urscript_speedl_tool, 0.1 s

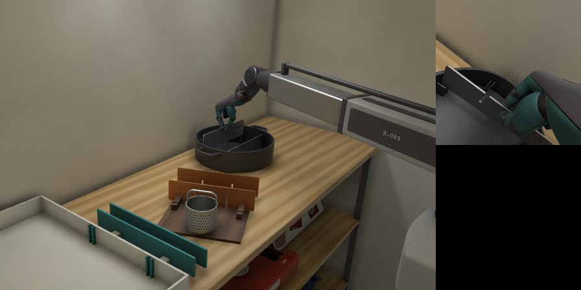R 44 514 1473, -1 100 -1, -80 0 60, 0, tips 15 40 121, 23 54 121, 6 54 122, -8 29 64, -17 31 56. Base. Camera 614, 1 37 93, 100 -4 0

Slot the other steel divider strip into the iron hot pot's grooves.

speedl(in_tool([0.000, 0.000, 0.000, 0.00, 0.00, 0.00]), a=5)
rq_move(255)
set_thumb([0.000, 0.000, 0.000])
set_index([0.000, 0.000, 0.000])
set_middle([0.000, 0.000, 0.000])
set_ring([0.000, 0.000, 0.000])
set_little([0.000, 0.000, 0.000])
set_base([0.000, 0.000, 0.00])
